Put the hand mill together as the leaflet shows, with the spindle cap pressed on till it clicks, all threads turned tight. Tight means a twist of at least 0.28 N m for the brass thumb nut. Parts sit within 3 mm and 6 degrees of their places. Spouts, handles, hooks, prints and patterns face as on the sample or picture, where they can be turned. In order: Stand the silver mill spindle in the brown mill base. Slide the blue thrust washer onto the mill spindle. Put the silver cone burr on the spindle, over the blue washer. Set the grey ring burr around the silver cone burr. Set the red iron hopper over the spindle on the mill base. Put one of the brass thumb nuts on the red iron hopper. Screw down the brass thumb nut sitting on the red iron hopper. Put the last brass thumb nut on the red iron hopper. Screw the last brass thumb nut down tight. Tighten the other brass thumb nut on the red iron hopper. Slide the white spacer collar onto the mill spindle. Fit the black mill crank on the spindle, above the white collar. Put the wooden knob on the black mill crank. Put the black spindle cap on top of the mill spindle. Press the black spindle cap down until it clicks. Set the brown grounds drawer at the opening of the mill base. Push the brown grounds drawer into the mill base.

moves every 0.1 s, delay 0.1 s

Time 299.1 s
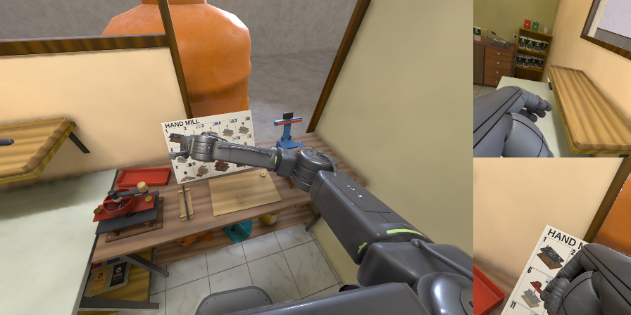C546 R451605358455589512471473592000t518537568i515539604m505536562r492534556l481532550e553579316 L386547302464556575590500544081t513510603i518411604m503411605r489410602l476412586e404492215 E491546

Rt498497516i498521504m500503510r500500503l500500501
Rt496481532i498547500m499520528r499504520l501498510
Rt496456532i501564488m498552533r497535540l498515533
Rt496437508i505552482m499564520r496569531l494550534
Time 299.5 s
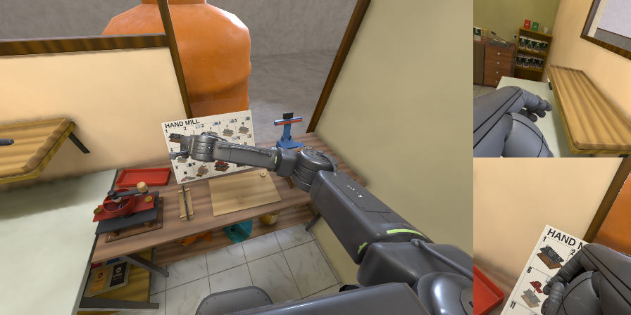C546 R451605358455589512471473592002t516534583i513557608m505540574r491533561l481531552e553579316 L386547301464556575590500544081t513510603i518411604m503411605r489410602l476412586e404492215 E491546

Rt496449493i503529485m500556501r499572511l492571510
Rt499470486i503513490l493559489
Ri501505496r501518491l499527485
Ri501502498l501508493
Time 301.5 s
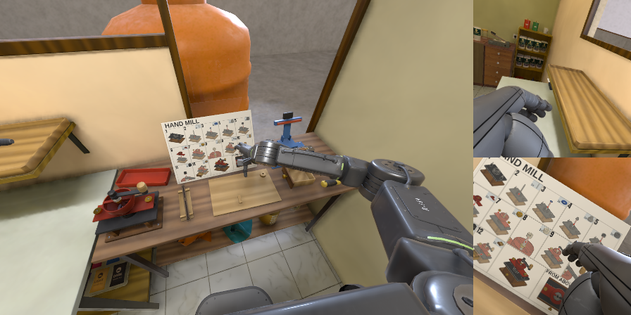C546 R509623364475597508474486596081t512469589i517610590m504610591r489610588l474605569e594577305 L386546302464556575590500544081t513510603i518411604m503411605r489410602l476412586e404493215 E491546

R571522505497503492500
R571522505497503493500
R571522506497503493500
R570521506497503493500
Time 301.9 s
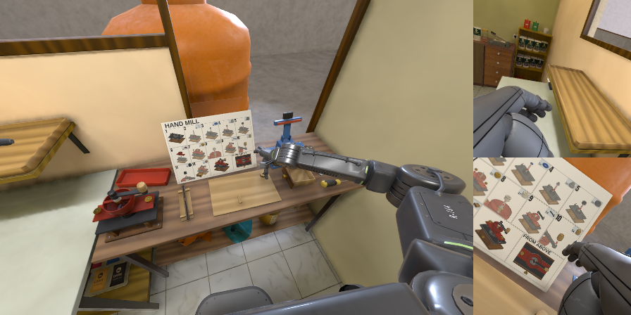C546 R534631366484599505477491597081t512469589i517610590m504610591r489610588l474605570e607574296 L386546302464556575590500544081t513510603i518411604m503411605r489410602l476412586e404493215 E491546

R571521506497503492500e519489483
R571522505497503492500
R569521505497503492500
R567520505497503493500
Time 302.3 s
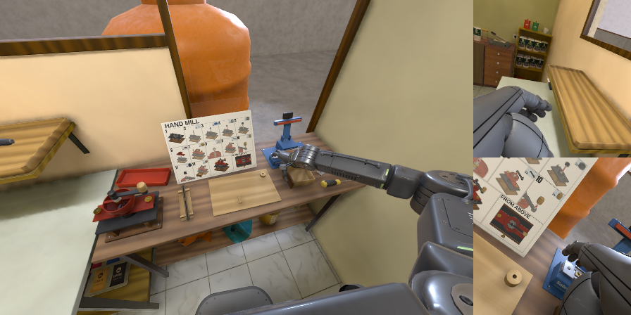C546 R553637368491600503479496598081t512469589i517610590m504610591r489610588l474605570e611571292 L386546302464556575590500544081t513510603i518411604m503411605r489410602l476412586e404493215 E491546

R559517505498503493500
R546514503
R531509502499502496500
R517505500
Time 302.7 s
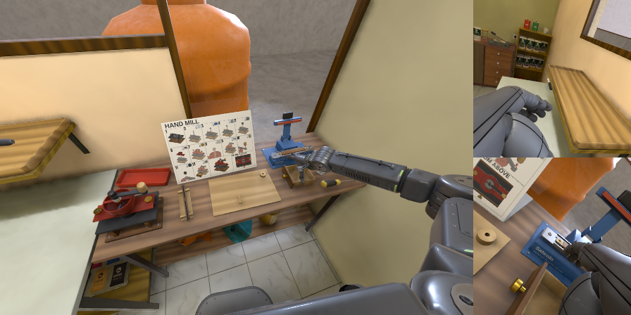C546 R573644369499600500481500598081t512469589i517610590m504610591r489610588l474605570e615570288 L386547302464556575590500544081t513510603i518411604m503411605r489410602l476412586e404493215 E491546

hold
hold
hold
hold
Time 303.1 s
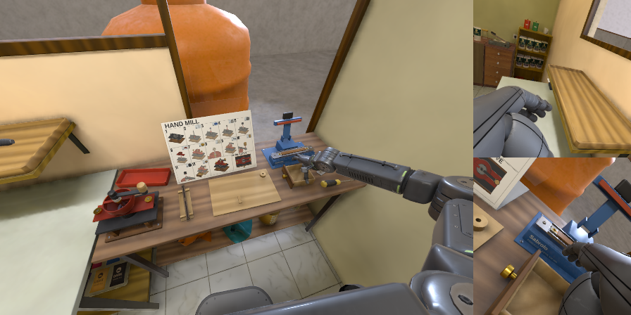C546 R576645370500600499483501598081t512469589i517610590m504610591r489610588l474605570e615570287 L386547302464556575590500544081t513510603i518411604m503411605r489410602l476412586e404493215 E491546

hold
hold
R498499499
hold
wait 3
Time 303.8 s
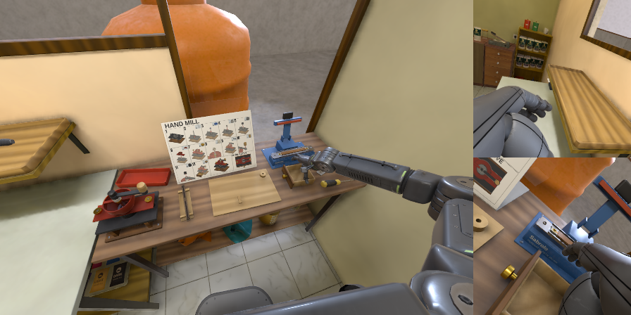C546 R576645370500600499483501598081t512469589i517610590m504610591r489610588l474605570e615570288 L386547302464556575590500544081t513510603i518411604m503411605r489410602l476412586e404492215 E491546

R497501503
R495504507
R491508513
R488513516
R489517515501500500500
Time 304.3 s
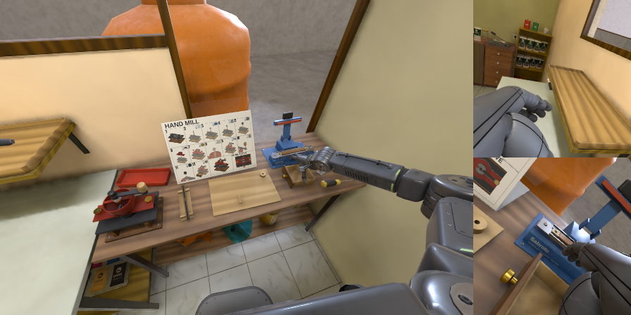C546 R574647373500600499483501598081t512469589i517610590m504610591r489610588l474605570e612572291 L386547302464556575590500544081t513510603i518411604m503411605r489410602l476412586e404492215 E491546

R492520510
R496521505
R499521501
R499519499
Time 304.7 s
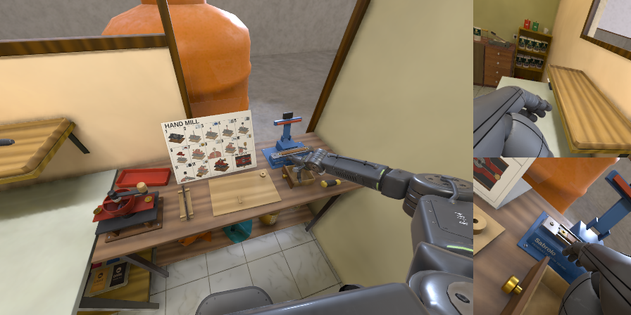C546 R572653375500600500482500598081t512469589i517610590m504610591r489610588l474605570e609575293 L386547302464556575590500544081t513510603i518411604m503411605r489410602l476412586e404492215 E491546

R500515499
R500510499
hold
hold
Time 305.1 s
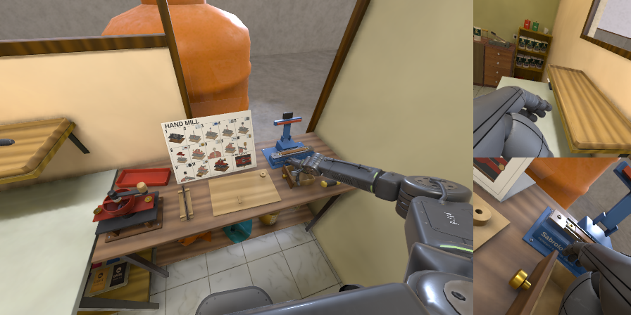C546 R572657376500600500482500598081t512469589i517610590m504610591r489610588l474605570e607578294 L386547302464556575590500544081t513510603i518411604m503411605r489410602l476412586e404493215 E491546

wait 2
Rt500505504i500494504m500495504r500495504l501496505
hold
Ri500495504m500495504r500495504l501496505
Rt500502502i500497503m500495504r500495504l501495505
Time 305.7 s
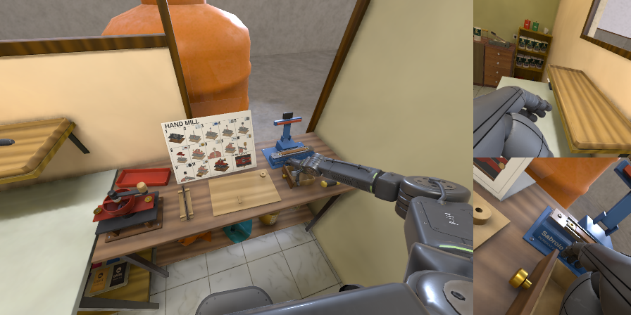C546 R572658376500600500482500598081t512472592i517606593m504607594r489607591l475602573e607578294 L386547302464556575590500544081t513510603i518411604m503411605r489410602l476412586e404493215 E491546

Ri500497503m500495504r500495504
Rt500502502i500495504m500495504r500495504l501496504
Rt500503502i500494504m500494504r500495503l501496504
Rt500504503i500494504m500494504r500494503l500496504
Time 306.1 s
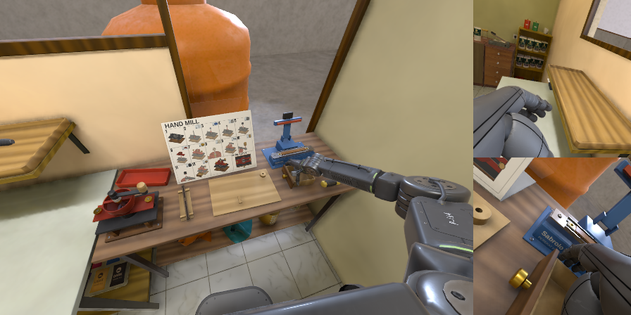C546 R572658376500600500482500598081t513474594i517602597m504601599r489601596l476597578e607578294 L386547302464556575590500544081t513510603i518411604m503411605r489410602l476412586e404493215 E491546

Rt500504503i500494504m500494504r500494503l500495504
Rt500504502i500499500m500494503r500496503l500496503
Rt500501500m500493503r500496503l500493505
Rt500504502i500494503m500498500r500499500l500496503
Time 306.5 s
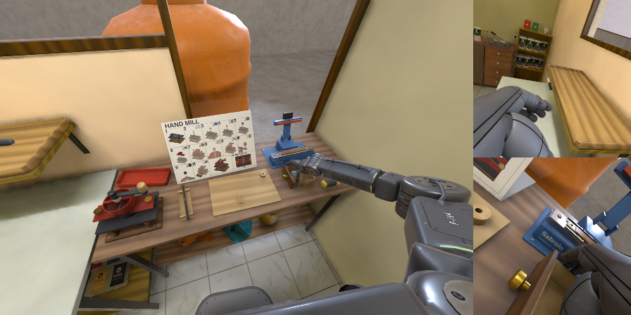C546 R572658376500600500482500598081t513479597i517597600m504595603r489595599l477591584e607578294 L386547302464556575590500544081t513510603i518411604m503411605r489410602l476412586e404493215 E491546

Rt499511504i500489505m500495500r500497501
Rt499519506i500486505m500493500r500496501
Rt499519506r500497501
Rm500492501r501496501
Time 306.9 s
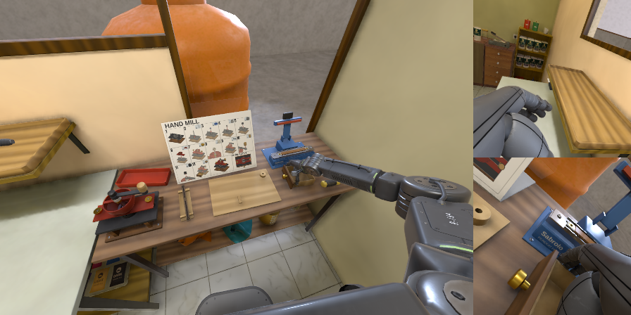C546 R572658376500600500482500598081t513480599i517596601m503595603r489595600l476587586e607578294 L386547302464556575590500544081t513510603i518411604m503411605r489410602l476412586e404493215 E491546

Rt498517505i500486505
Rt497517505
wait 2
R500498499e499495503 L500497499
R500492499e499489502 L500491499e500492501
R500482499e499481502 L500481499e500483500
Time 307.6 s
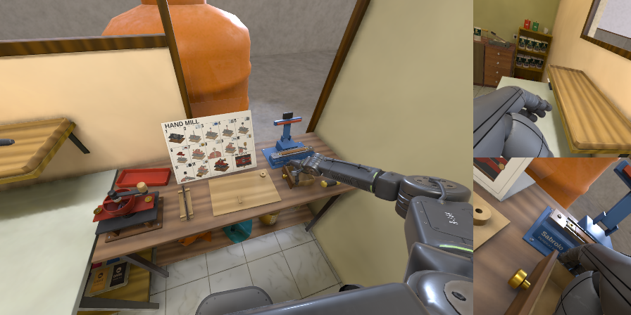C546 R572658376500600500483500598081t513481599i517596601m503595603r490595599l476587586e607578294 L386546302464556575590500544081t513510603i518411604m503411605r489410602l476412586e404493215 E491546

R500472499e500474500 L500472498e501475499
R500464499t497516505m501491502r500497501e501469500 L500465498e501471498
R499463499e501468500 L500465498e501470499
R499466499e500470501 L499468498e500470501
